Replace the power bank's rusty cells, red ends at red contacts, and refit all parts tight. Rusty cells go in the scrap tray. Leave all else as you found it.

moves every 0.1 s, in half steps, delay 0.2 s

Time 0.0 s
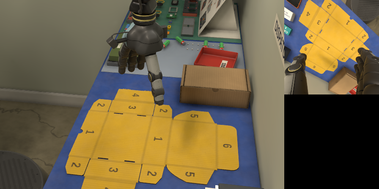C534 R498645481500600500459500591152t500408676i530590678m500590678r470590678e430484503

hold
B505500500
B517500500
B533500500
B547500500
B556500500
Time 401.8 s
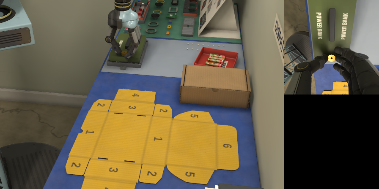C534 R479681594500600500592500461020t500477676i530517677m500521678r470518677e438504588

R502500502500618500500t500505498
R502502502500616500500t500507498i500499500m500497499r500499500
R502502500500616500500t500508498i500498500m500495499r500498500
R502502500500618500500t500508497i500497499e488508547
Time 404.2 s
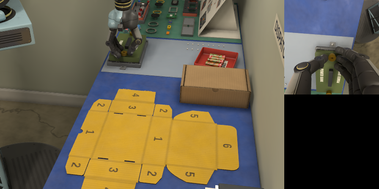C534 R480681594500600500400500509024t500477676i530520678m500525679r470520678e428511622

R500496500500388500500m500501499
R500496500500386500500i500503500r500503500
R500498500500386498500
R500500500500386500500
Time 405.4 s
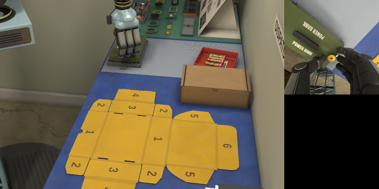C534 R480680594500600499560499420031t500472676i530526678m500526678r470526678e436503592

R500500500500386500500
R498500500500388500500
R498500500500388502500
R500500498500388502500
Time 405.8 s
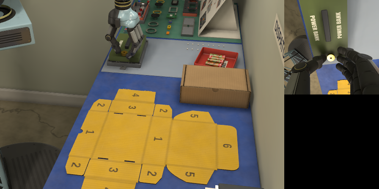C534 R480680594501600500599499487031t500472676i530526678m500526678r470526678e439503583

R502500498500386500500
R500500500500386500500
R498500500500388500500
R500502500500388500500
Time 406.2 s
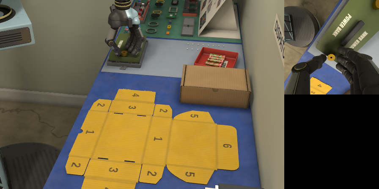C534 R480680594500600500579500562031t500472676i530526678m500526678r470526678e441503574

R500502500500388500500
R500500500500386500500
R500500500500386500500
R500500500498386500500
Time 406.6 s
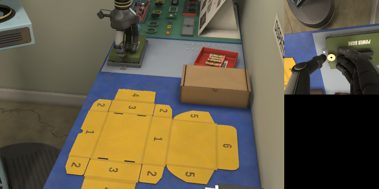C534 R479681594500600500512500599031t500472676i530526678m500526678r470526678e444505564

R500502500498388500500
R500502500500388500500
R500500500500388502500
R498500500500388500500
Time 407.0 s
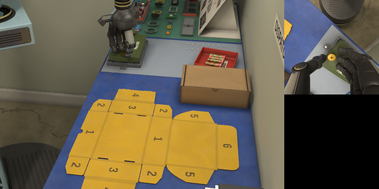C534 R479681595500600500438501578031t500472676i530526678m500526678r470526678e447508554

R498502502500390500500e517526439
R498502500500394500500
R500502498500396500500
R500502500500398500500
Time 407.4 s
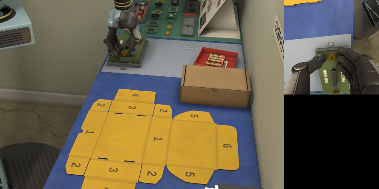C534 R479681595500600500401500512031t500472676i530526678m500526678r470526678e450513542

R500502502500400500500
R500502500500416500500e512528457
R500502500500450500500
hold
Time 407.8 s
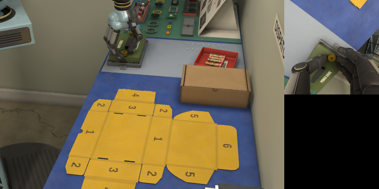C534 R479681595500600500416500445031t500472676i530526678m500526678r470526678e453518532

hold
hold
R500500498500502500500t500502500i500499500m500499500r500499500
R500500500500504500500t500505500i500496500m500496500r500495500
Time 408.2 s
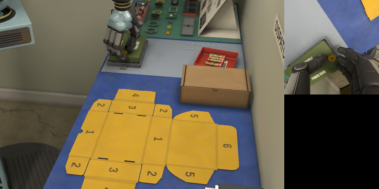C534 R479681595500600500425500434031t500472676i530526678m500526678r470526678e453519531

R500500500500504500500t500506500i500495500m500495500
R500498500500504500500i500495500m500495500r500495500
R500498500500504500500t500502499i500499500m500499500r500499500
R500498500500512500500t500508497i500497499m500496499r500497499
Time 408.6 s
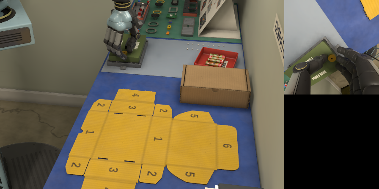C534 R479681595500600500424500435024t500476676i530522678m500523678r470522678e453518531

R500500500500542500500t500514494i500494498m500493497r500494498
R500500500500576500500t500515494m500492497r500493497
R500500500500596500500i500494498m500489497r500493498
R498498500500600500500t500511496r500496499
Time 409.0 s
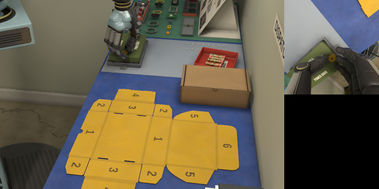C534 R479681595500600500413500451020t500480675i530518677m500523678r470518677e452516535

R498498500500602500500t500510497i500498500r500499500e488476547
R498498502500604500500t500509497m500489497
R498500500500606500500t500508498i500501501m500492498r500501501
R498500502500606500500t500506498i500502501m500493498r500502501
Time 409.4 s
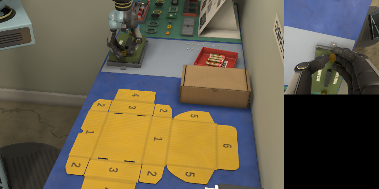C534 R479681595500600500402500519020t500480675i530514676m500523678r470513675e450511545

R498498502500610500500t500504499i500503501m500494498r500503501
R500498502502612500500t500503499i500504501r500503501
R500500502502614500500t500502500m500495499r500503501
R500500504500616500500t500502500i500503501m500496499r500503501
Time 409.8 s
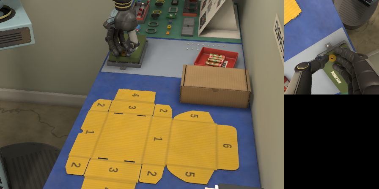C534 R479681594500600500441500581020t500479675i530516677m500523678r470515676e447507556

R500500504500616500500m500496499
R500500502500616500500t500503499
R500500500500616500500m500497499
R500500502500616500500t500503499
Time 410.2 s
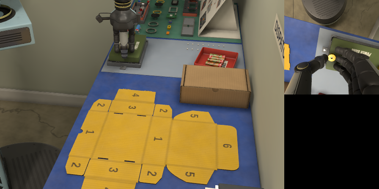C534 R479681594500600500516500599022t500477677i530519678m500522678r470518677e444505567

R500500502500616500500i500501500
R502500502500616500500
R502502502500616500500t500505498
R502502502500614498500i500499500
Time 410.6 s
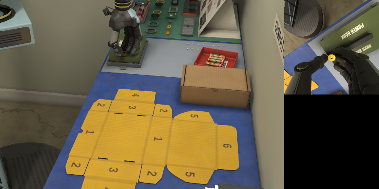C534 R479681594500600500582500557022t500477676i530519678m500522678r470518677e441504577

R500500502500614498500t500506498m500497499r500499500
R502500502500616500500t500508498m500496499
R502500502502616500500t500509497i500498499r500498499
R502500502500616500500
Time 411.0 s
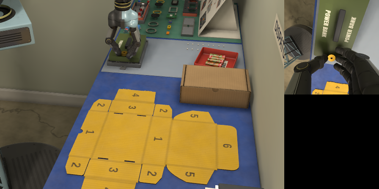C534 R479681594500600500598500481021t500477676i530519678m500522678r470518677e439503586

R502500500500616500500t500507498r500499500
R504502500500616500500t500506498r500501500
R504502498500616500500i500501500e488506541
R502500498500616500500t500504499
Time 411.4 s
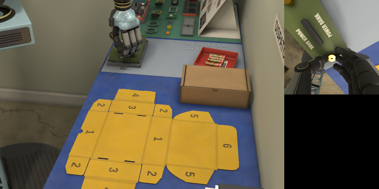C534 R479681594499600500554501416020t500478676i530518677m500522678r470517677e437504594

R502500498500606500500m500496499
R502500498500566500500
R502502500498526500500t500505498
hold
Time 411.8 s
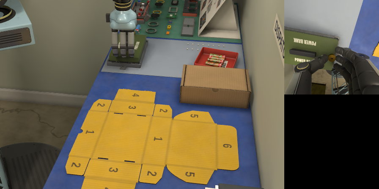C534 R479681594500600501482501402021t500478676i530518677m500522678r470518677e434505602

hold
R500500498500502500500
R500500498500528500500t500505498i500499500m500495498r500499500
R500500498500550500500t500506498
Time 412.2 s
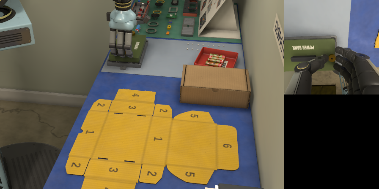C534 R479681594500600500477500403021t500478676i530518677m500522678r470518677e434506603

R500500500500542500500t500507498m500494498
Ri500499500
hold
R500500498t500505498
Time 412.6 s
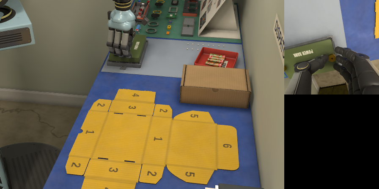C534 R480681594500600500453500412021t500479676i530518677m500523678r470517677e433506606

Rm500494498
R500500498500516500500t500504499i500501501m500495499r500501501
R500500498500544500500m500494499
R500500500500550500500t500504499i500501500
R500500500500532500500t500503499m500495499
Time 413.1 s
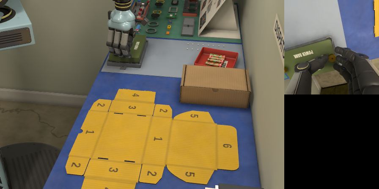C534 R480681594500600500447500415021t500479676i530518677m500523678r470517677e432507608

Ri500501500m500496499r500501500
Rt500501499
Rt500501500
Rm500497499
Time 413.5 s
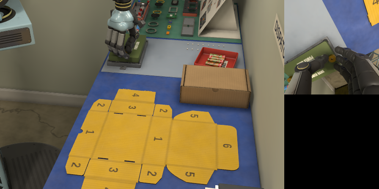C534 R480681594500600500432500427021t500478676i530519678m500523679r470519678e432507610

Rt500501500m500499500
Rt500501500m500501500
Rt500499500
R498496500i500501500m500501500r500501500
R498478500t500498500i500502500m500501500r500502500
R500454502500496500500t500496500i500504500m500503500r500504500
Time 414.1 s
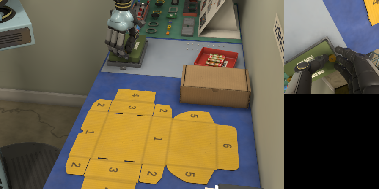C534 R480681594500600500432500427024t500478676i530519678m500525679r470519678e432507610

R506430508500480500500t500493499i500507500m500506499r500508500
R513420515500460500500t500490499i500511500m500508499r500510500
R519428521500438500500t500488500i500512500m500510499r500512500
R523442527498422500500t500488500i500513500m500511500r500512500
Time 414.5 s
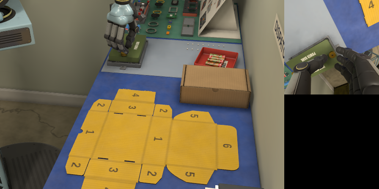C534 R480671595500600500438500421032t500473676i530524678m500528679r470524678e421500608

R525456531498416500500t500489500i500511500m500510500r500511500
R525464531500416500500t500492500m500505500
R523468529500416500500
R525468529500416500500
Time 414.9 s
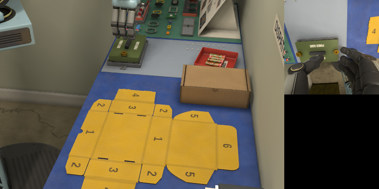C534 R485660601500600500486500401056t500461676i530538678m500540678r470538678e417496603

R525470531500416500500
R526470533500416500500
R525470531500416500500
R523468531500416500500
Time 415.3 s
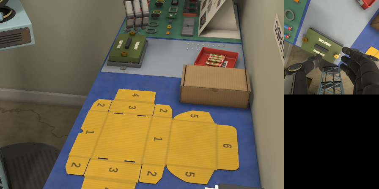C534 R490654607500600500544500410060t500458676i530540678m500541678r470540678e416494598

R523468529500416500500
R523470527500418500500
R521474525500430500500
R517480521500444500500
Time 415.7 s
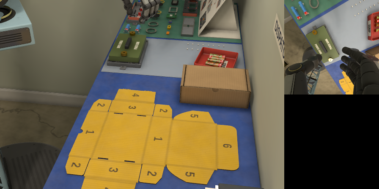C534 R495647613500600499587499450060t500458676i530540678m500541678r470540678e417494594

R509488512500468500500
R504496504
hold
hold
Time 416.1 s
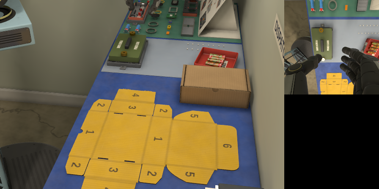C534 R497644616500600499598500481060t500458676i530540678m500541678r470540678e417493593

hold
hold
hold
hold
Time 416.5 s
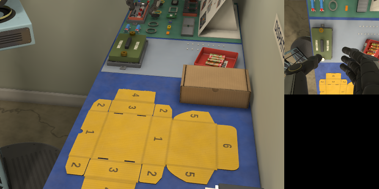C534 R498644616500600500598500481060t500458676i530540678m500541678r470540678e418493593

hold
hold
hold
hold
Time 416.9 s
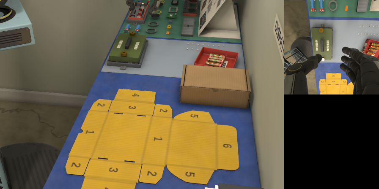C534 R498644616500600500598500481060t500458676i530540678m500541678r470540678e418493593

done
